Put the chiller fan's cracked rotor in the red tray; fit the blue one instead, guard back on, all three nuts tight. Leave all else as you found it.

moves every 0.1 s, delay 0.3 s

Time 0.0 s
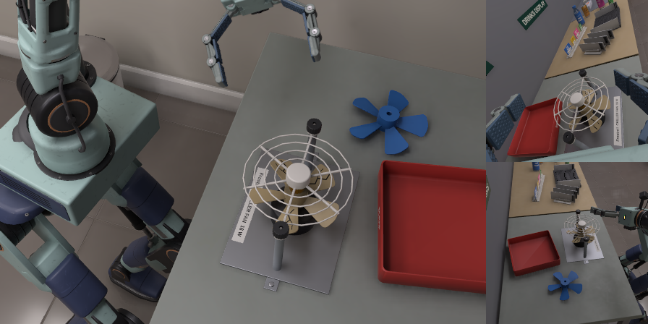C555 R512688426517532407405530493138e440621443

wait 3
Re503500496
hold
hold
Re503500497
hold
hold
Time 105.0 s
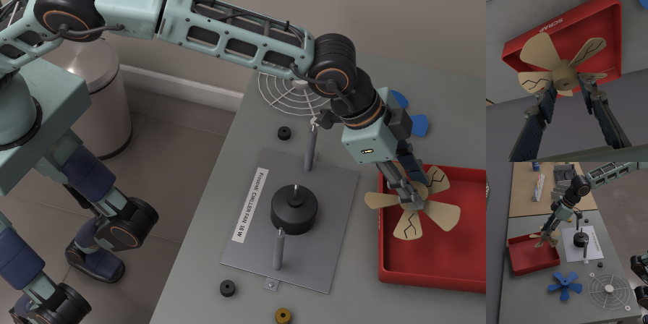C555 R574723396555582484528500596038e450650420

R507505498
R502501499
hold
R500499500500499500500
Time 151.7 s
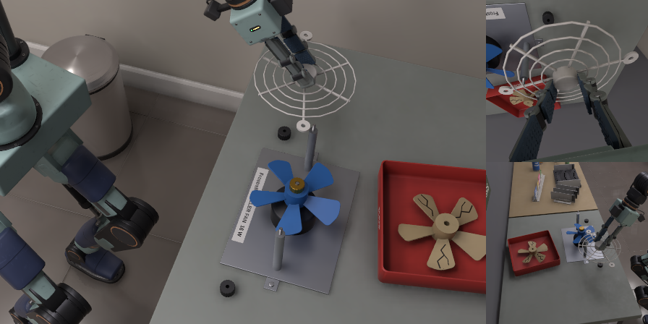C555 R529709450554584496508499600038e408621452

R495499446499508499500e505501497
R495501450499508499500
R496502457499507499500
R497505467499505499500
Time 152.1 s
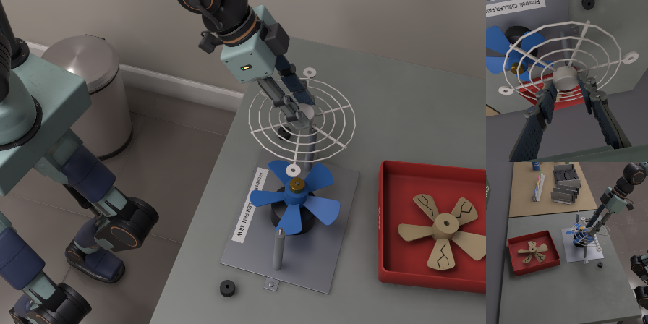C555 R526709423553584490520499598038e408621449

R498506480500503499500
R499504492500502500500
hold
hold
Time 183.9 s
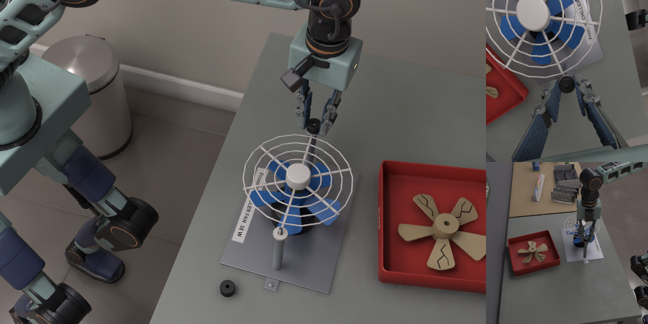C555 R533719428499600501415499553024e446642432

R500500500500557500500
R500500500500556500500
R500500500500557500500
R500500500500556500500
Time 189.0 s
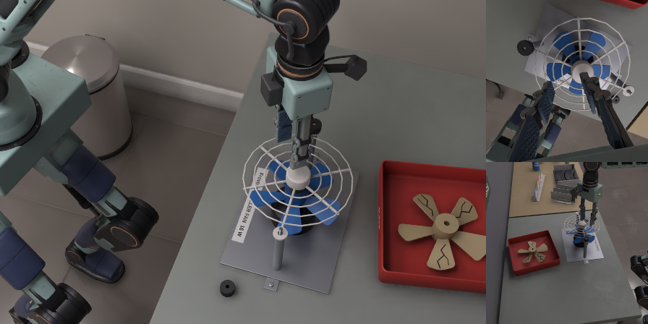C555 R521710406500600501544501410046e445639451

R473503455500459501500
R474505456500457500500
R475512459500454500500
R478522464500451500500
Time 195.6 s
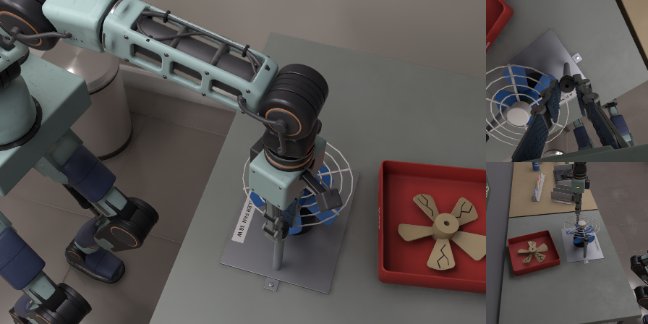C555 R517718377500600501433500426024e438643413

R500501499500559500500
R500501499500560500500
R500501500500558500500
R500501500499558500500
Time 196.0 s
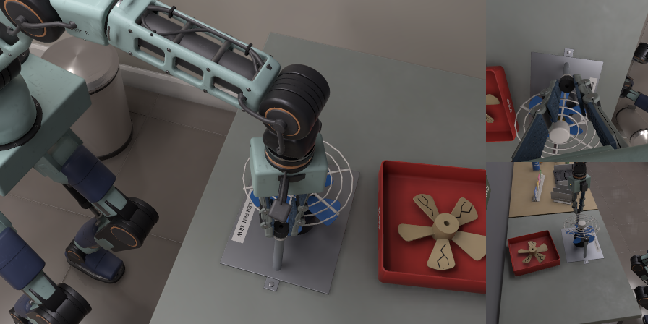C555 R518718377499600501400499501024e440643417

R499501500499558500500
R499501500500558500500
R499501500500557500500
R499501500499557501500
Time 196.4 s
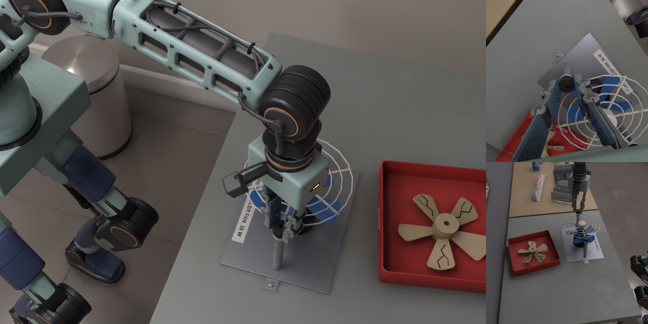C555 R518718377499600501438499579024e442642420

R499501500500558501500
R499501500500558500500e508502511
R499501500499559500500
R500501500500558501500
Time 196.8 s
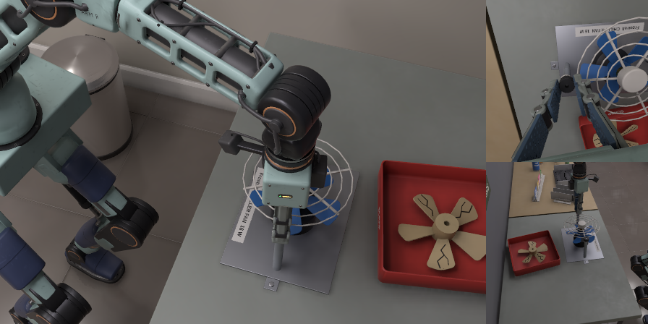C555 R518718377500600501521499598024e444643423

R500501500500558501500
R500501500499558500500
R500501500499557500500
R500501500500557501500
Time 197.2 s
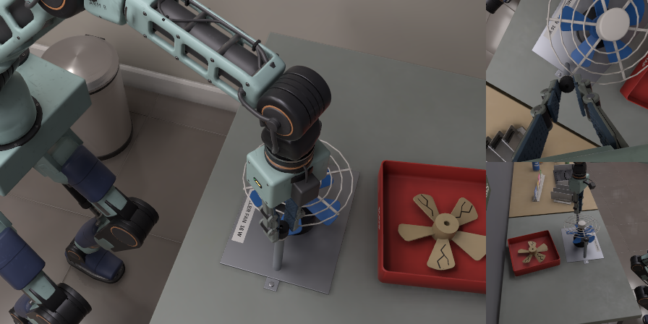C555 R518718377500600501589500546024e447644428

R500500500500558501500
R500500500500559501500
R500500500500558501500
R500500500500557501500
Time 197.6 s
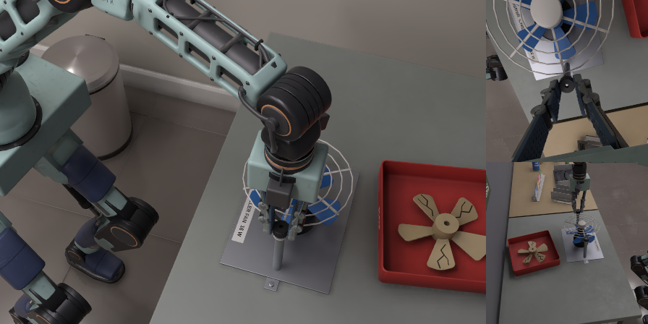C555 R518718377500600501596501472024e449645431

R500500500500558501500
R500500500500557500500e510508509
R500500500500553500500
R500500500500533501500
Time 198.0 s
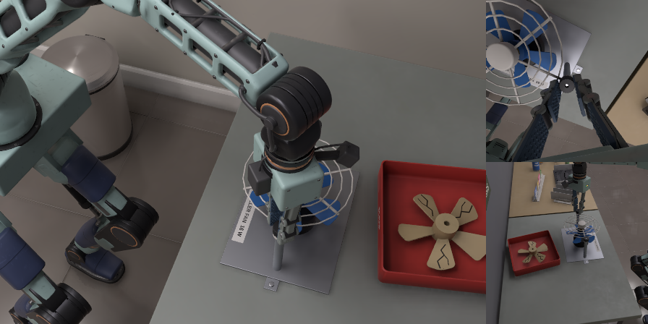C555 R518718377500600501528501404024e452647434

hold
R500500500500502500500
hold
hold
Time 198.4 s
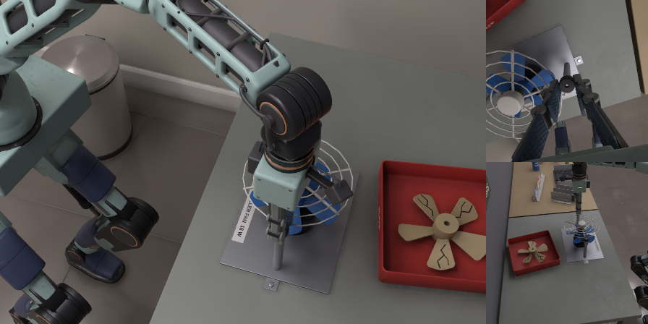C555 R518718377500600501458501409024e455649437

R500499500500499500511
R500499500500495500500
R500499500500475500500
R500500499500453500500
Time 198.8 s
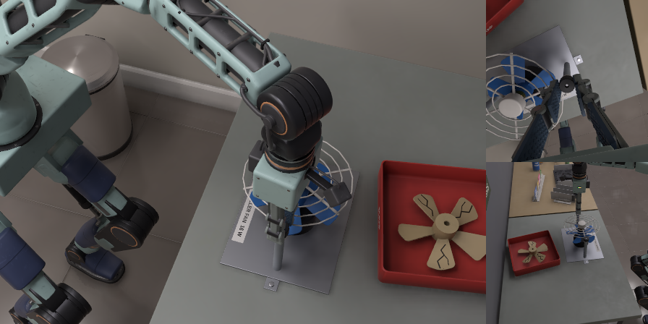C555 R518718377499600501456501410024e455649437

R500500499500442500500
R500500500500441500500
R500500501500442500500
R500500500500442500500
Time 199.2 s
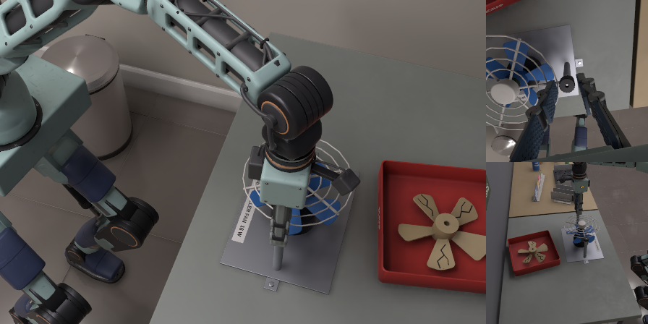C555 R518718377499600501492501400035e453648436

R500499500501441500500
R500500500501442500500
R500500500500441500500
R500500500500441500500
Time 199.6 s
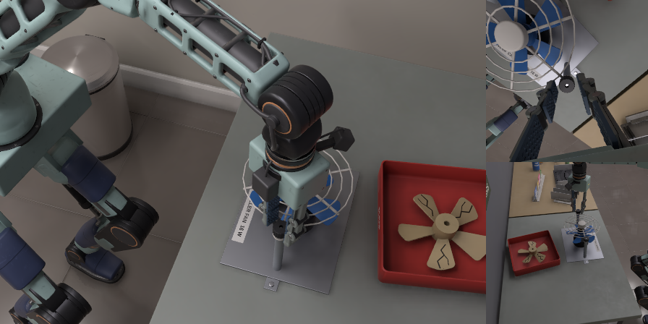C555 R518718377499600500573501432035e450646432

R500500500500440500500
R500501500500442500500
R499500500501441500500e496498494
R500499500501441500500
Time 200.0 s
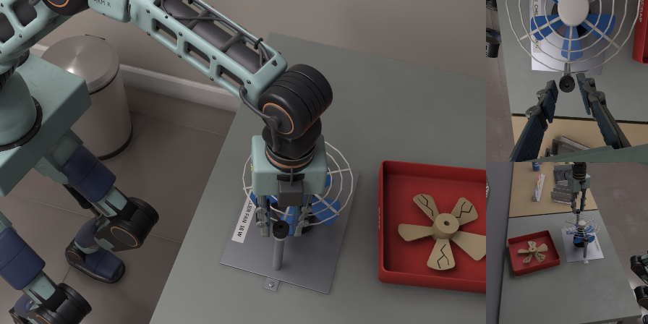C555 R518717377499600500599501515035e447644428

R500500500500441500500
R500500500500441500500
R500500500500440500500
R500500500500442500500
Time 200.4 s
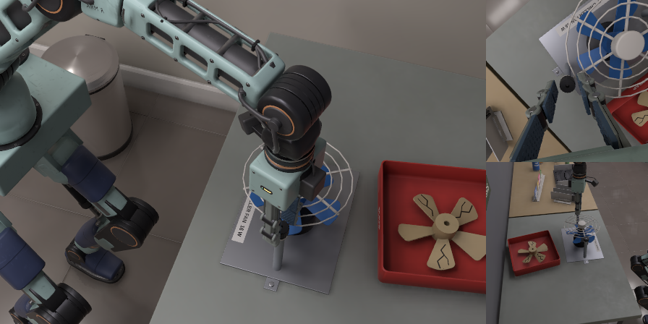C555 R518718377499600501550500586035e445643425

R500500500500441500500
R500500500500441500500
R500500500500441500500
R500500500500442500500
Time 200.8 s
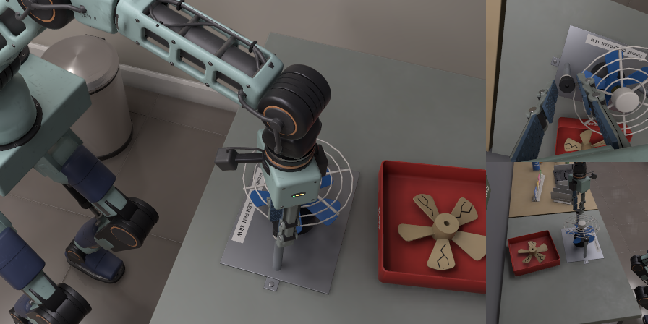C555 R517718377499600500464499593035e442642422

R500500500500441500500
R500501500500441501500
R500501500500441501500
R500501500501444500500
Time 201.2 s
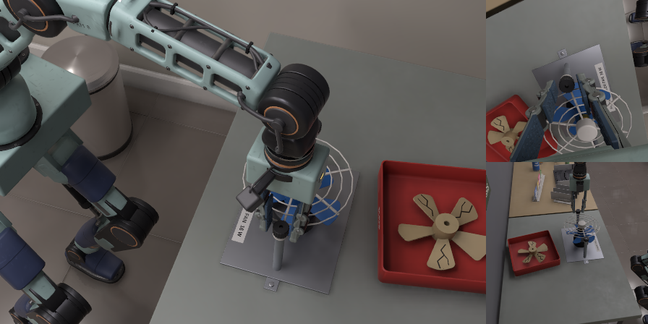C555 R517718377500600500405500530035e440642418

R500500500501459500500
R500500500500476500500
R500501500500482500500
R500500500500484500500
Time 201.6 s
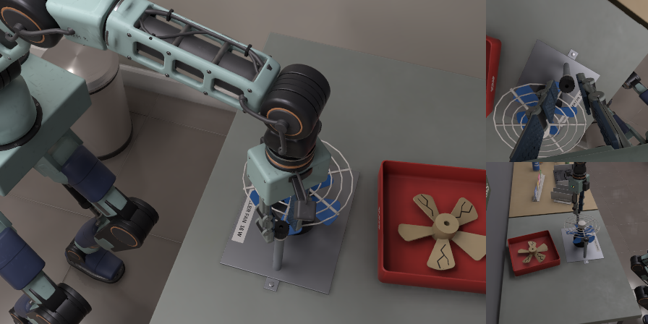C555 R517718377499600501416500445035e438643414

R500500500500484500500
R500501500500484500500
R500501500500484500480e493505483
R500500500500490500500e491506480
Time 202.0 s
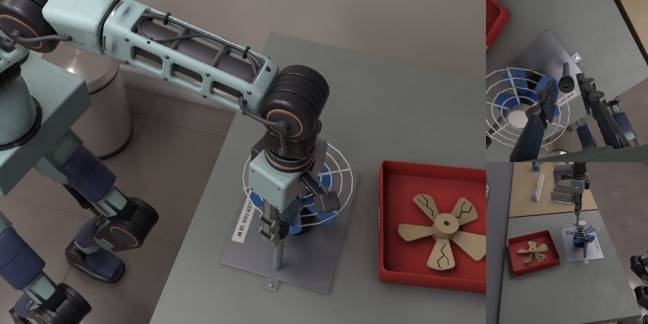C555 R517718377499600501436500423035e437643412

hold
hold
hold
hold
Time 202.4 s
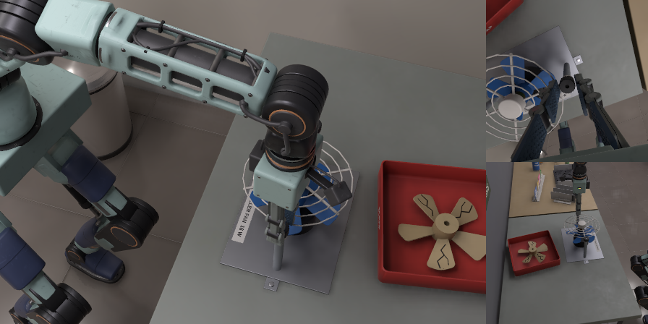C555 R517718377499600501456500410024e435645407

R500500500500501500500
R500500500500519500500
R500500500500543500500
R500500500500555500500
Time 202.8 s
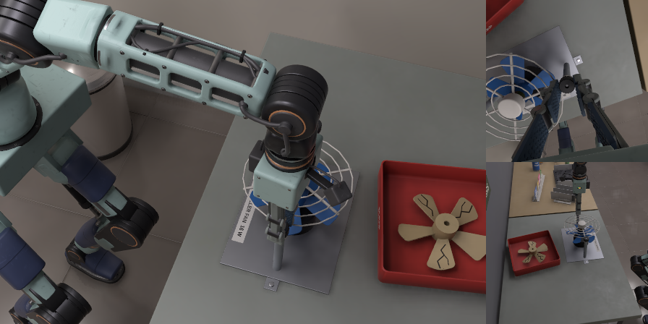C555 R517718377499600500456500410024e435645407

R500500500500557500500
R500500500499558500500
R500500500499557500500
R500499500500558500500
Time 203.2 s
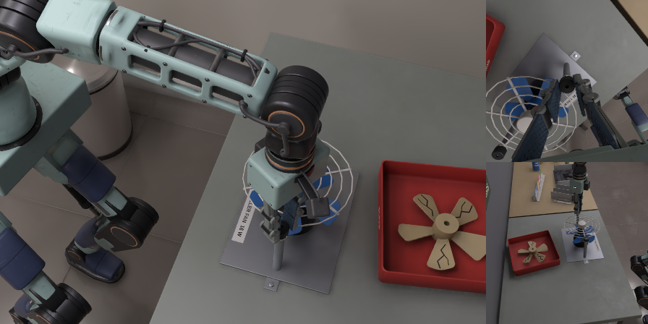C555 R517718377499600501417500444024e436644409

R500499500499557500500
R500499500499558500500
R500499500500559500500
R500499500499559500500
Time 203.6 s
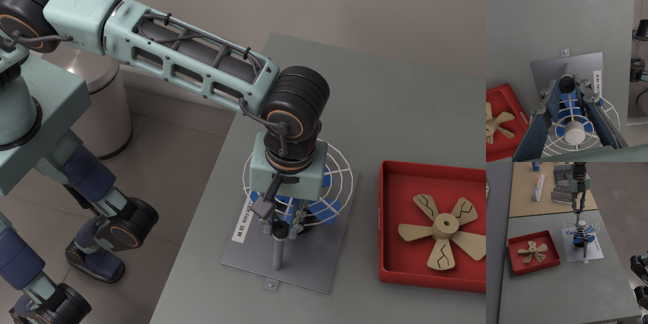C555 R518718377499600501404499529024e438643413

R500499500499558500500
R500499500499557500500
R500499500499558500500
R500499500499558500500
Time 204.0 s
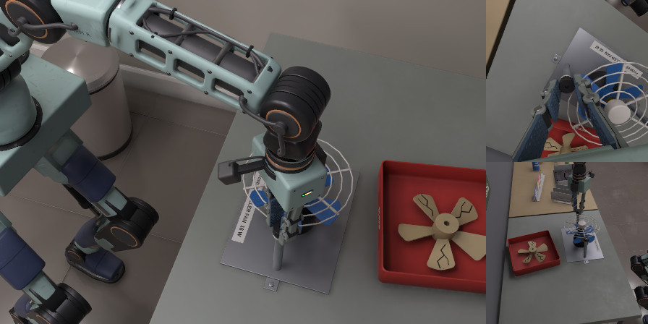C555 R518718377499600501462499592024e440643417

R500499500499558500500
R500499500499558500500
R500499500499558500500
R500499500499558501500
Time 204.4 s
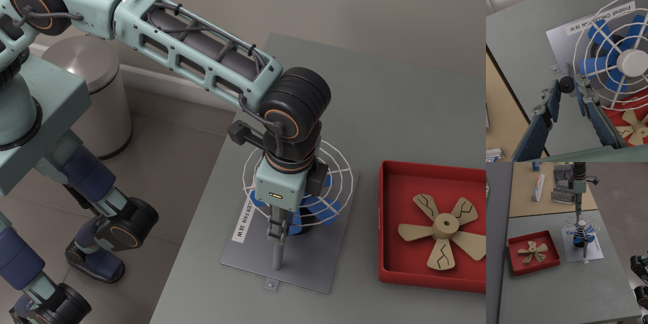C555 R518718377499600501546499589024e442643420

R500499500499559501500
R500499500499558501500
R500499500499557501500
R500499500500557500500
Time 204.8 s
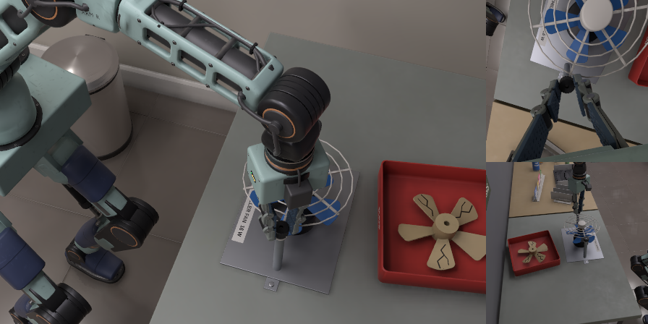C555 R518718377500600501598500521024e444643424

R500499500500557500500
R500499500500559501500
R500499500500558501500
R500499500500557500500
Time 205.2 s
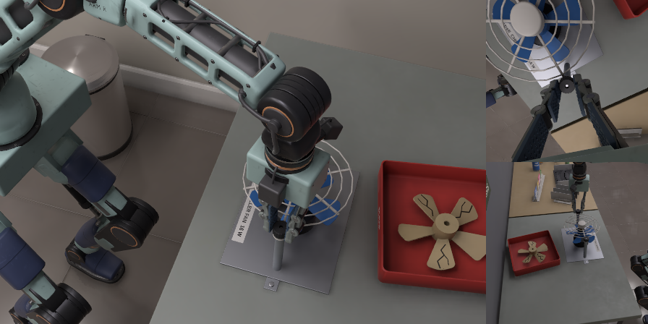C555 R518718377500600501579501439024e446644427

R500499500500556500500
R500499500500538500500
R500499500500515500500
hold
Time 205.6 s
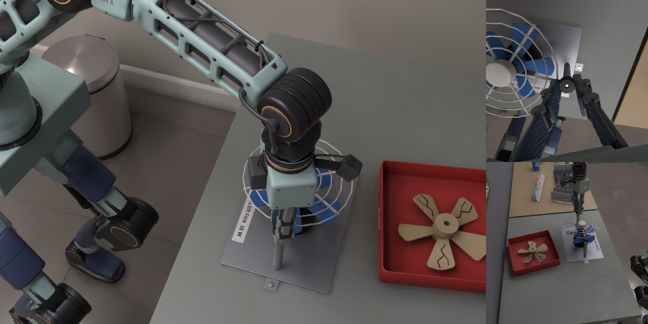C555 R518718377500600501513501401024e449645431

hold
R500499500500500500500
R500499500500500500511
R500498500
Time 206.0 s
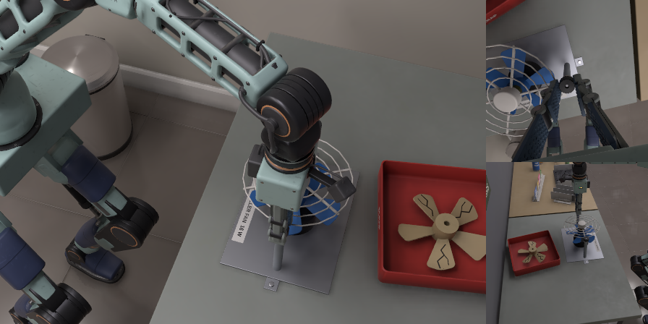C555 R518718377500600501469501405024e450645432

R500497500500498500500
R500499500500480501500
R500500500500457501500
R500500500500445500500
R499500500500442499500
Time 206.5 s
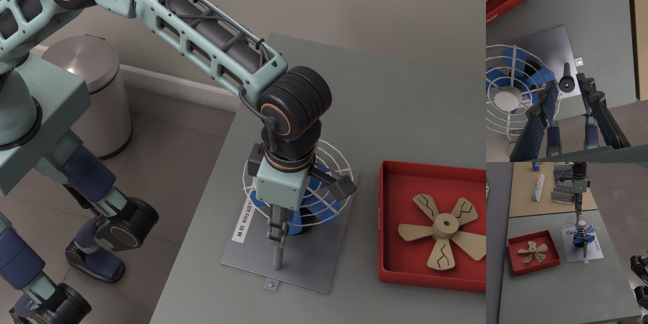C555 R518718377500600501470501405035e450645432

R500500500500442500500
R500500500501442500500
R500500500501442500500
R499500499500442500500
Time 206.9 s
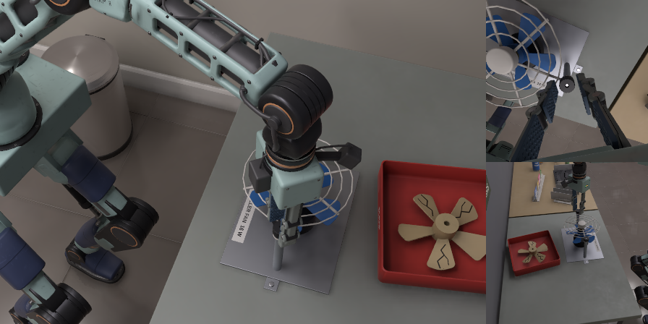C555 R518718377500600500543500410035e447644429

R500500500500442500500
R500500500500441500500
R500500500500442500500
R500500500500442500500
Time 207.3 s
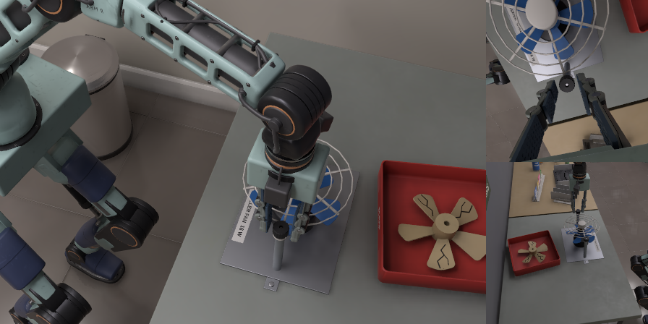C555 R518718377499600501597501476035e445643425

R500500500500442500500
R500500500500442500500
R500500500500441501500
R500500500500443501500
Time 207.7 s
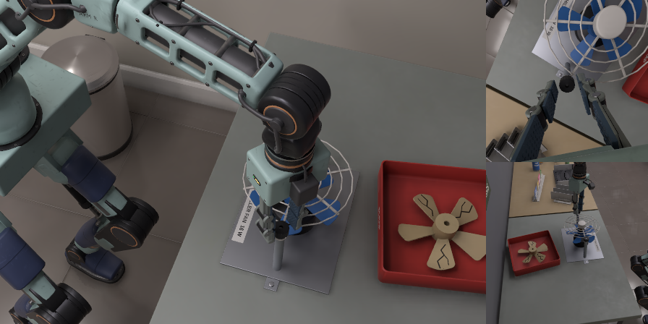C555 R518718377499600500580500560035e442642422

R500500500501442500500
R500500500501441500500
R500500500500443500500
R500500500500442500500
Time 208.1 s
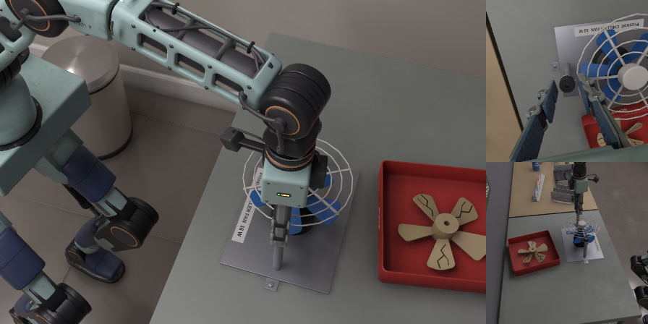C555 R518718377499600500505500600035e440642418

R500500500500443500500
R500501500500442500500
R500501500500441500500
R500500500500442500500
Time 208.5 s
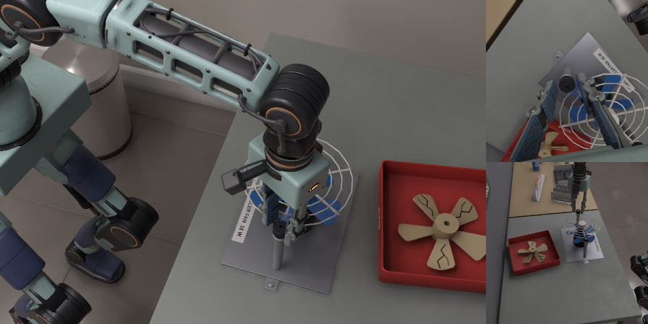C555 R517718377499600501425499566035e438643414

R500500500500441500500
R500500500500443500500
R500501500500453501500
R500501500500469501500
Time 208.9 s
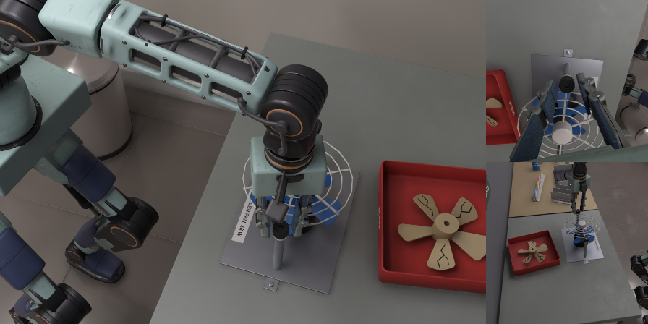C555 R517718377499600500401500484035e436644410

R500501501500475500500
R500500500500478500500
R500500500501479500480e497503492
R500501500500485500500e496504489
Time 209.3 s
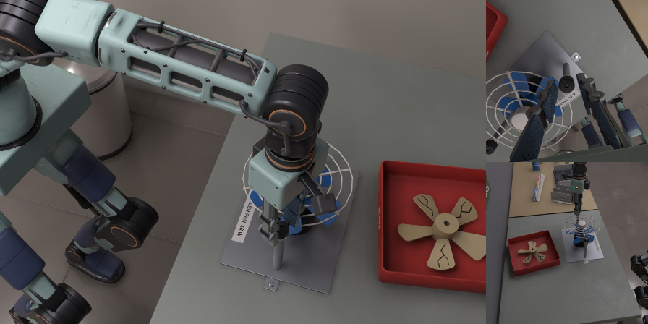C555 R517718377499600500434499425035e435645407

R500500500500494500500
hold
hold
hold
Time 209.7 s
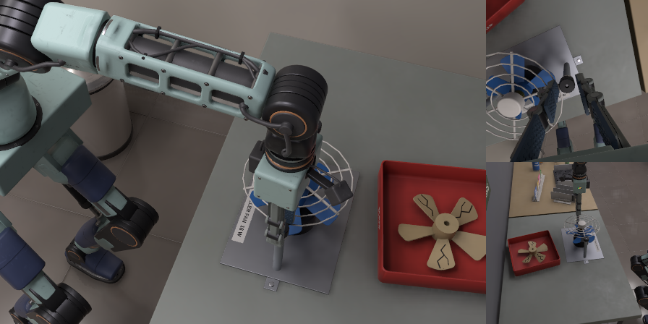C555 R517718377499600500460500409027e434646404

hold
R500500500500517499500
R500500500500541499500
R500500500500555500500
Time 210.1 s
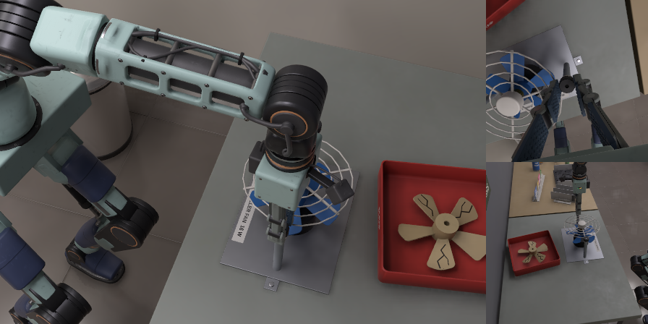C555 R517718377499600500460500408024e434646404

R500500500500558500500
R500500500500557500500
R500500500500558500500
R500499500500558500500
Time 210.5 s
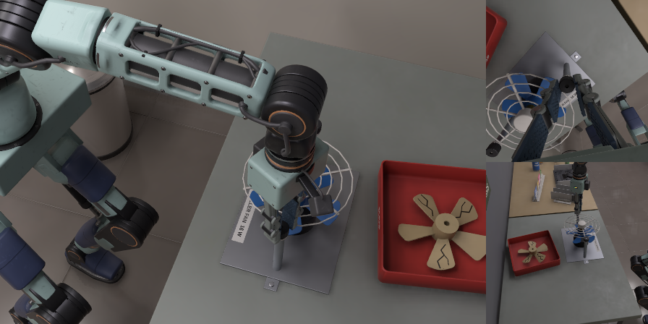C555 R517718377499600501420500440024e435645406

R500499500499557500500
R500499500499557500500
R500499500499559500500
R500499500499558500500
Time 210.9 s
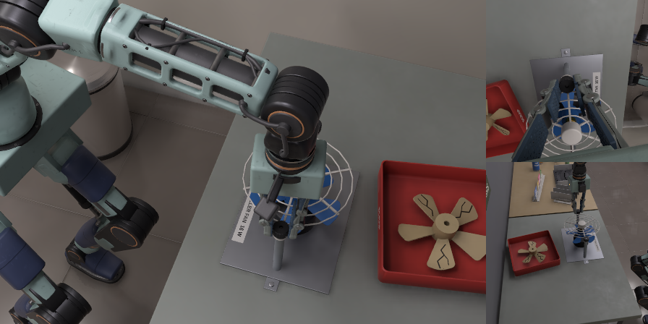C555 R518718377499600501403499523024e437644410

R500499500499558500500
R500499500499557500500
R500499500499558500500
R500499500499558500500
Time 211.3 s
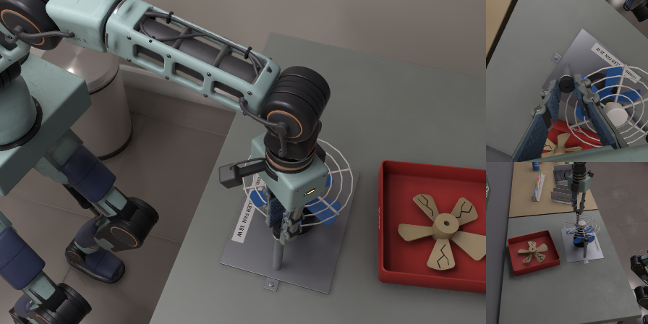C555 R518718377499600501456499590024e439643414

R500499500499557500500
R500499500499558500500
R500499500499558501500
R500499500499559501500
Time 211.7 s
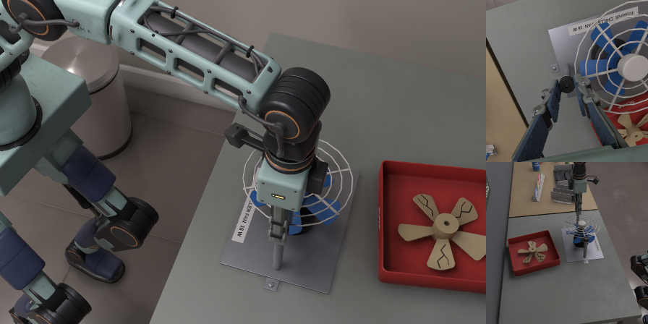C555 R518718377499600501540499592024e440643418

R500499500499557501500
R500499500499557500500
R500499500500557500500
R500499500500558500500
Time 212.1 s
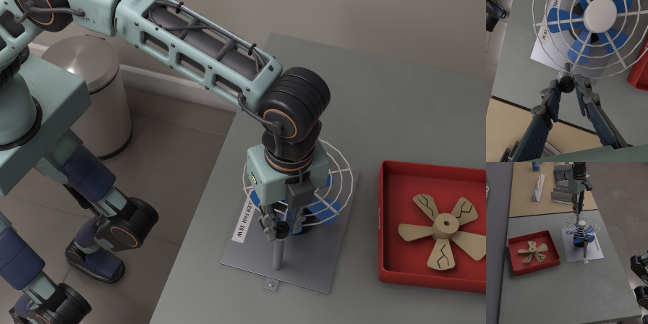C555 R518718377500600501596500526024e442643422

R500499500500558500500
R500499500500558501500
R500499500500558501500
R500499500500558500500
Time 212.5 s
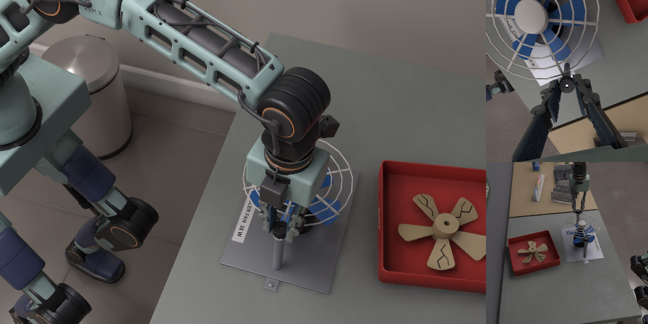C555 R518718377500600501583501444024e445643425

R500499500499556500500
R500499500500541500500
R500499500500517500500
hold
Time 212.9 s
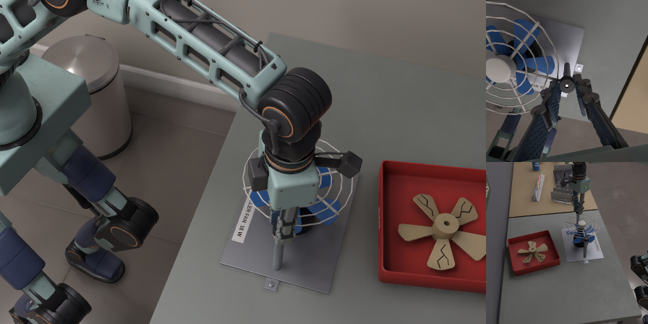C555 R518718377499600501509501400024e447644429

hold
hold
R500498500500500500511
R500497500499496500500
R500498500500476500500
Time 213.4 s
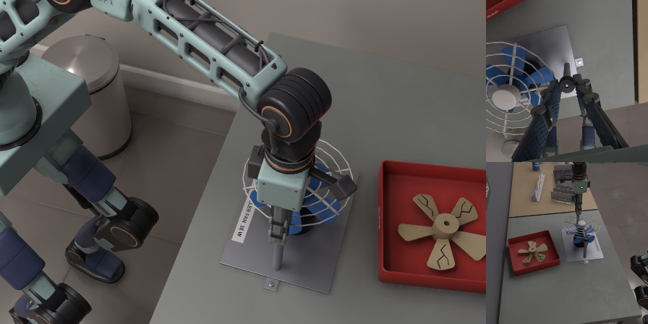C555 R518718377500600501473501404024e448645430

R500500500500455501500
R500501499500445500500
R500500501500443500500
R499500500500444500500
